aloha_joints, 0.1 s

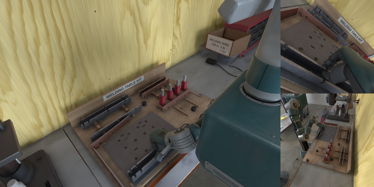R joints 25 29 -83 131 -18 -105 82, 331 -3 58, 13 -5 -99, 99 -9 14, 0, tips 14 37 124, 23 51 126, 6 53 125, -10 43 56, -22 42 51. Torso joints 796. Base. Camera 22 350 749, 58 -53 -62, -70 -71 -6
[0.429, 0.502, -1.441, 2.288, -0.311, -1.838, 1.439, 0.00, 0.014, 0.037, 0.124, 0.023, 0.051, 0.126, 0.006, 0.053, 0.125, -0.010, 0.043, 0.056, -0.022, 0.042, 0.051, 0.796, 0.000, 0.000, 0.000]

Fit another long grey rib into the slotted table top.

[0.430, 0.501, -1.439, 2.285, -0.307, -1.836, 1.438, 0.00, 0.014, 0.036, 0.124, 0.023, 0.051, 0.126, 0.006, 0.053, 0.124, -0.010, 0.043, 0.056, -0.021, 0.041, 0.051, 0.796, 0.000, 0.000, 0.000]
